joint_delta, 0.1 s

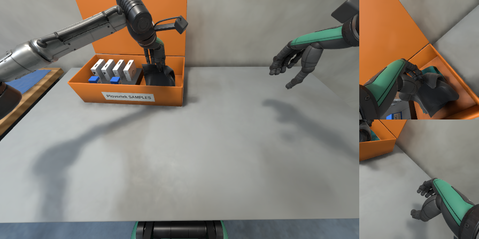R joints 91 82 -54 122 81 -78 31, 504 -299 162, -1 0 -100, 99 14 -1, 52, tips 14 14 124, 21 80 125, 4 80 125, -13 81 121, -28 83 109. L joints 102 33 -77 91 57 -80 54, 645 78 104, 0 1 -100, -100 7 0, 0, tips 17 -46 121, 24 -59 126, 4 -56 124, -13 -53 122, -28 -55 109. Torso joints 142. Base. Head 0 38. Camera 198 0 368, 60 0 -80, 0 -100 0

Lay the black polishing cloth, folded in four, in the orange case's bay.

R500500500500500500500499t500500500i500500500m500501500r500500500l500500500 L493493497482493513494500t502476487i497519492m501507496r500500500l500500500 B500500500 E501500
